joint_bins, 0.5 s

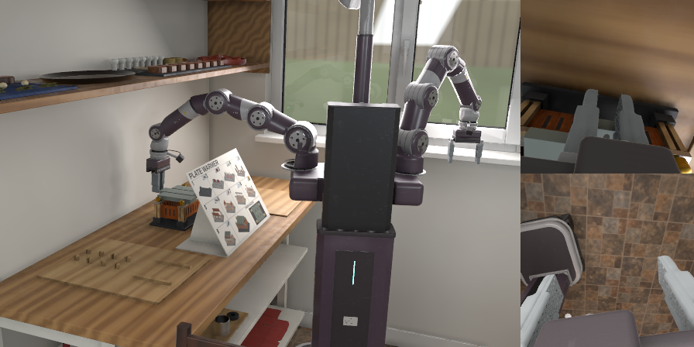R joints 47 15 12 109 0 44 -47, 303 -450 236, 0 0 -100, 0 -100 0, 94. L joints 80 66 -4 63 0 52 -7, 158 736 108, 1 6 -100, 96 -29 -1, 20. Torso joints 727. Base. Camera -1826 182 717, 96 8 -26, 8 -100 2

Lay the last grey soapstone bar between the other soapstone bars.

128 128 128 128 128 128 128 255 129 123 130 135 129 131 127 53 128 128 128 128
